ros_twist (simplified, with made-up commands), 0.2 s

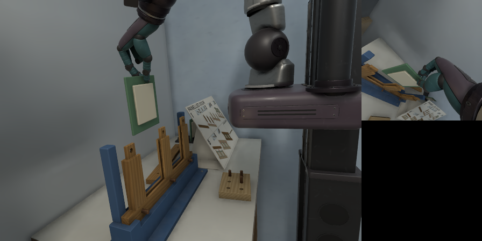R 342 209 391, 5 -38 -92, 100 -1 5, 0, tips 15 39 124, 23 54 126, 6 54 125, -10 43 56, -22 42 51. Base. Camera 65 633 377, 39 -90 -21, -92 -38 -9

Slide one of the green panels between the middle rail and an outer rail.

twist: {linear: {x: 0.001, y: 0.002, z: -0.004}, angular: {x: -0.01, y: 0.01, z: 0.00}}
gripper: {position: 0.000}
thumb: {thumb_x: 0.000, thumb_y: 0.000, thumb_z: 0.000}
index: {index_x: 0.000, index_y: 0.000, index_z: 0.000}
middle: {middle_x: 0.000, middle_y: 0.000, middle_z: 0.000}
ring: {ring_x: 0.000, ring_y: 0.000, ring_z: 0.000}
little: {little_x: 0.000, little_y: 0.000, little_z: 0.000}
cmd_vel: {linear: {x: 0.000, y: 0.000}, angular: {z: 0.00}}
